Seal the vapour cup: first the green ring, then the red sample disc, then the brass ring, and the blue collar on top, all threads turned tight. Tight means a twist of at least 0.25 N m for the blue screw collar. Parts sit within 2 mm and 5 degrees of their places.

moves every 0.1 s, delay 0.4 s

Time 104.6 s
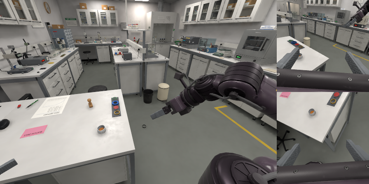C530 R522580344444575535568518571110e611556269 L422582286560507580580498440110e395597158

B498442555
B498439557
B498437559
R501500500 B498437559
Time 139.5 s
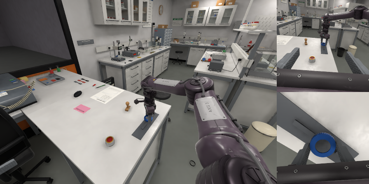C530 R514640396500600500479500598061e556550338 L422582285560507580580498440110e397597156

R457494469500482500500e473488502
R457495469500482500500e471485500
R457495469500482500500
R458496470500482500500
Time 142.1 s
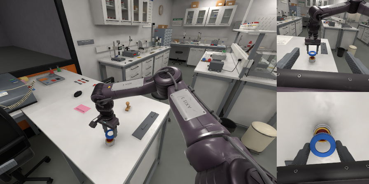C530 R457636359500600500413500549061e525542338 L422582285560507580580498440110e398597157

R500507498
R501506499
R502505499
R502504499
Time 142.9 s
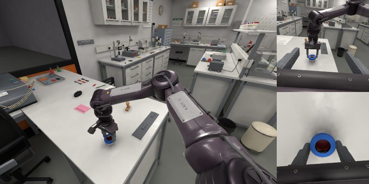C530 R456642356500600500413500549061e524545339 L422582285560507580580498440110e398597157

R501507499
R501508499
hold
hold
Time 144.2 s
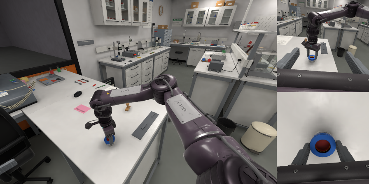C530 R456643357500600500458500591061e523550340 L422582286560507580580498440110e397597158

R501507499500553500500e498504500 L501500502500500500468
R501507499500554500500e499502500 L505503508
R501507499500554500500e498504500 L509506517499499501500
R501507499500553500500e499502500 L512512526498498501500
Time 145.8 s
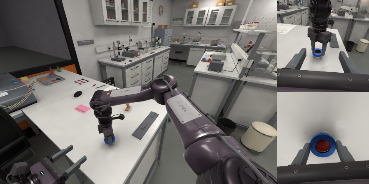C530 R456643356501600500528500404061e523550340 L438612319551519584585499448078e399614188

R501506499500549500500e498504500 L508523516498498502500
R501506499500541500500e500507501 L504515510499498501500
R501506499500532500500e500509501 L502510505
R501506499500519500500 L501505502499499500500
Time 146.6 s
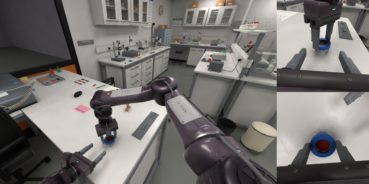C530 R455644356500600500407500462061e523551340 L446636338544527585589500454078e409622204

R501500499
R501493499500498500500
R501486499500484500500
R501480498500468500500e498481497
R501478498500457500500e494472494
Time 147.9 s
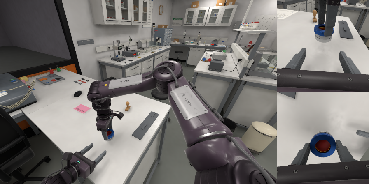C530 R456629356500600500504500400061e524535336 L447636338544528585589500454078e409622203

R500499499501447500500e496502500
R501499499500448500500e498506502
R501499499500448500500
R501499499500447500500e496500499
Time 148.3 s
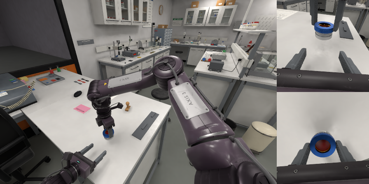C530 R456628356500600500575500434061e523531334 L447636338544528585589500454078e409622203

R500498498500447500500 L500499499
R500498499500448500500e497504501 L501499502
R500498499501447500500 L503499505
R501500499500447500500e498502500 L506500510
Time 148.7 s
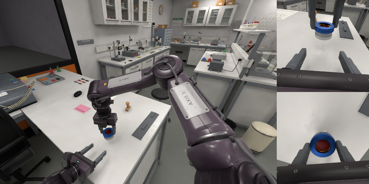C530 R456628356500600500600500510061e523532334 L447636338544528585589500454078e409622203

R501499498500448500500 L509500514
R501499499500448500500e498502500 L510499519
R501498499500447500500e498506502 L511498523
R501499499500447500500 L513500523
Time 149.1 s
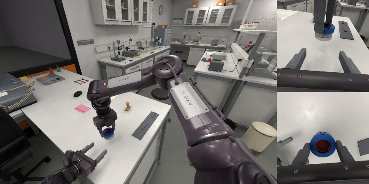C530 R456628356500600500569500573061e523532334 L448636340544528585589500454078e410622204

R500499499500447500500e496500499 L512500522
R500498498500448500500 L509499518
R501498498500449500500e497503501 L507499513500500500461
R500498498500453500500 L504498507
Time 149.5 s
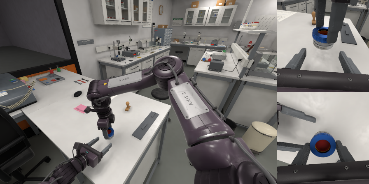C530 R456629356500600500484500599061e523532334 L453636350544528585589500454078e414621216

R500499498500462500500 L502499503
R500498498500478500500
hold
hold
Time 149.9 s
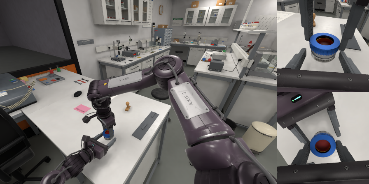C530 R456629356500600500420500560061e523532334 L457637357544528585589500454078e416620222

hold
hold
hold
R501499498500516500500
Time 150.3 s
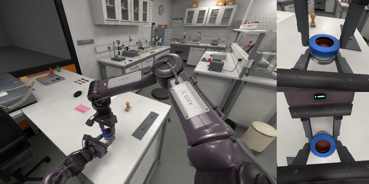C530 R456629356500600500410500543061e523530334 L457637358544528585589500454055e416620223

R501499498500533499500
R501499499500543499500
R501499499500549500500
R501498499501551500500
R501498498501551499500
R501499498500552500500e497509502
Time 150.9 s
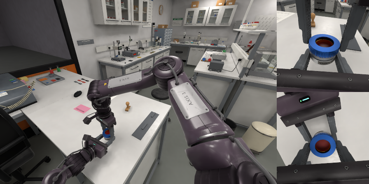C530 R456629356500600499436500576061e524533335 L457637358544528585589500454055e416620223

R500499499500552500500e497503500
R500498499501552500500
R501498498501551499500e496500499
R501499498501551499500e495500499
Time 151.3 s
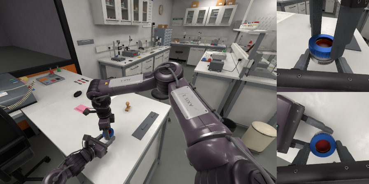C530 R456628356500600499510501600061e525538337 L457636358544528585589500454055e416620223

R501498499501552499500e494497498
R501498499500552500500
R501498499501551499500e495500499
R501499499501551499500e495500499
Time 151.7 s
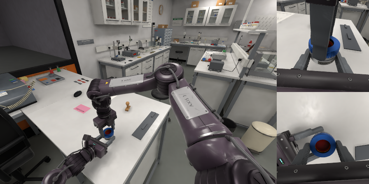C530 R456628356500600500578501563061e525538337 L457636358544527585589500454055e416620223

R501498498500552499500e495500499
R501498498500552499500e496500499
R500498499500551499500e494498498
R500498499500551499500e494498498
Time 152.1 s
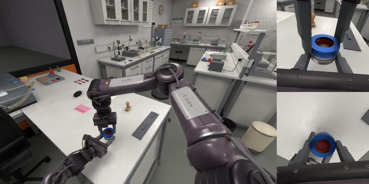C530 R456629356499600500599501488061e525538337 L457636358544527585589500454055e416620223

R501498498500552499500e495500499
R501498498500552499500e496500499 L500499498
R501498498500552500500e496502500
R501498498500552500500e496499499
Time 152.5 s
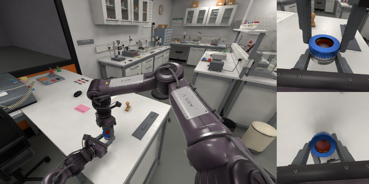C530 R456628356499600500561500420061e525538336 L457636358544528585589500454055e416620223

R501498498500551499500
R500498498500551499500e495501499
R500499499500551500500
R500498499500545500500e498505501
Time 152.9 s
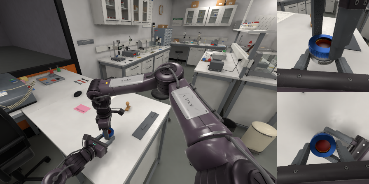C530 R456629356499600500484500401061e525538336 L457636358544528585589500454055e416620223

R501498499500537500513
R501498498501523500500
R501499498501509500500
hold
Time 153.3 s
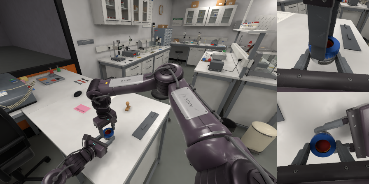C530 R456629356500600499421500438061e525539337 L457636358544528585589500454055e416620223

hold
hold
hold
hold
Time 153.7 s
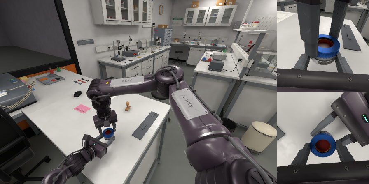C530 R456629356500600500410500457070e526541337 L457637358544528585589500454055e416620223

hold
hold
hold
R499498497
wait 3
R500500498500484500500
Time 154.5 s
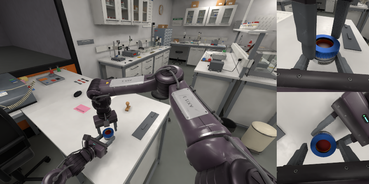C530 R456629356500600500410500456074e526540337 L457637358544528585589500454055e416620223

R500500498500466500500e494493497
R500499499500454500500
R500498498500447500500
R500499498500444500500
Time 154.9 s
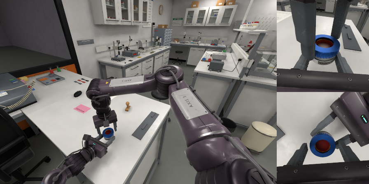C530 R456628355500600500412500453074e525540337 L457636358544528585589500454055e416620223

R500499499501444500500e492487494
R500499499501444500500
R500499498500443500500
R501500498500443500500e495500499
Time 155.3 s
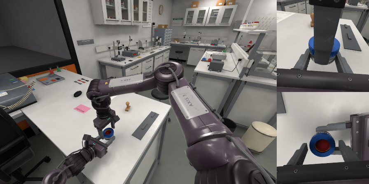C530 R456628355500600499466499406074e524536336 L457636358544528585589500454055e416620223

R501499499501443500500e497505501
R501499499501444500500e497504501
R500500498500444500500
R500499498500443500500e496502500
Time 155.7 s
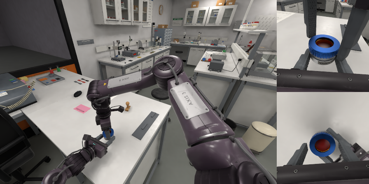C530 R456629355500600500551500414074e523532334 L457636358544528585589500454055e416620223

R500499498501443500500
R501499498500444500500e496502500
R500499498500444500500e496503500
R500499499500443500500e496502500
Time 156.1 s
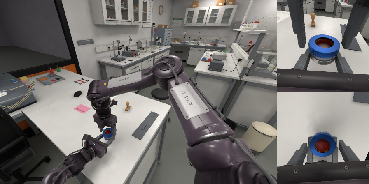C530 R456629355500600500599500484074e523532334 L457637358544528585589500454055e416620223

R500499499501443500500e497504501
R500499498501444500500
R501500498500443500500e496502500
R500499499500443500500e497502500
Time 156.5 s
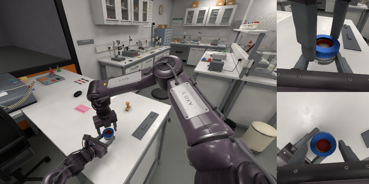C530 R456629355500600500576500565074e523532334 L457636358544528585589500454055e416620223

R501500499500444500500e496502500
R500499498500444500500e496503500
R500499498500445500500
R500499498500451500500
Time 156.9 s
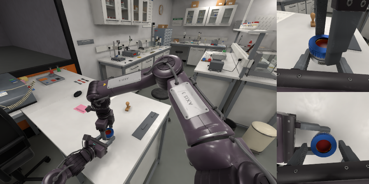C530 R456629355500600500498500600074e523532334 L457637358544528585589500454055e416620223

R500498498500460500476
R500499498500477500500
R501499499500491500500
R501499499
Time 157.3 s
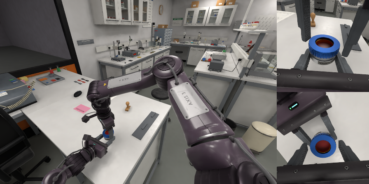C530 R456629355500600500424500565074e522530333 L457636358544528585589500454055e416620223

hold
hold
hold
hold
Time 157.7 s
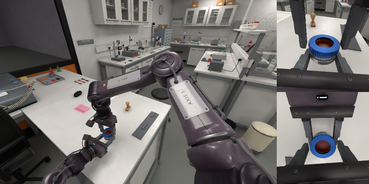C530 R456629355500600500408500539061e522529333 L457636358544528585589500454055e416620223

R500499498501516500500
R500499498501534500500
R500499499500544500500
R500499499500549500500
R501499498500551500500
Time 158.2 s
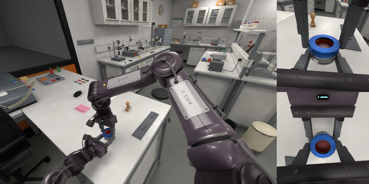C530 R456629355500600500412500548060e522530333 L457636358544528585589500454055e416620223

R501499498500551500500
R500499498500552500500
R500499498500552500500e497508502
R500499498500551500500e496502500
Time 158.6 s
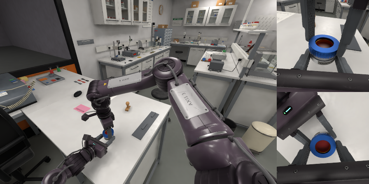C530 R456629355500600500466500594060e524535335 L457636358544528585589500454055e416620223

R501499497500552500500
R501499497501552499500e496501499
R500499498500552499500
R500498498500552500500e495499499
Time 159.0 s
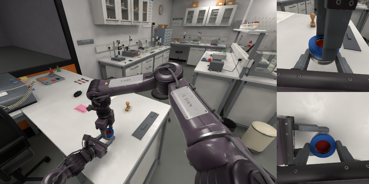C530 R455629356500600499544501590060e525538336 L457636358544528585589500454055e416620223

R500499497500552500500
R500498497500551500500e494497498
R500499497500551500500
R500498497500552500500e494500499
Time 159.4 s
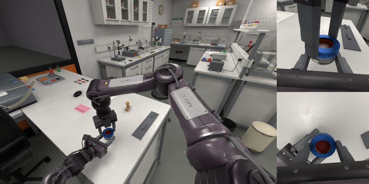C530 R456629356500600500595500530060e525538337 L457636358544528585589500454055e416620223

R500499497499552500500
R500498498499552500500e495500499
R500498498499552500500e494500499
R500498497499552500500e494500499
